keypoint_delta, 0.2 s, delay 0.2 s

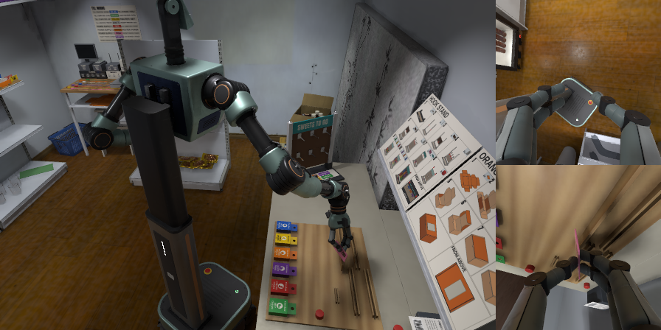R 336 971 873, 8 92 -39, 92 8 38, 0, tips 0 -7 145, 12 6 146, -12 7 146. L -494 907 1331, -32 93 -18, 10 22 97, 39, tips 0 29 146, 12 -28 146, -12 -28 147. Base. Camera 1878, -2 55 84, 100 3 0

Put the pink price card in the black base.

R507487588524510529517508541t500514492i500489495m500488494 L500500500500501504499499495t500500500i500500500m500500500 B500500500
